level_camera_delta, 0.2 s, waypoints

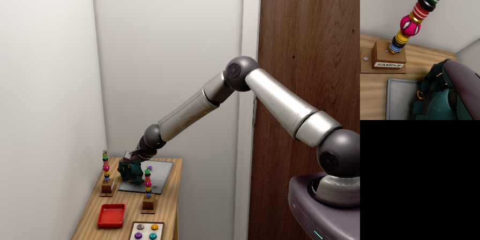R -182 828 1318, 0 100 0, -77 0 64, 10, tips 17 29 106, 17 65 108, 6 43 74, -10 40 66, -22 39 59. Base. Camera 829, -1 41 91, 100 2 0

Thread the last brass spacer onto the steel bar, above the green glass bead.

R501501499500500499493t500505500i501494500m500500500r500500500l500500500 B500500500
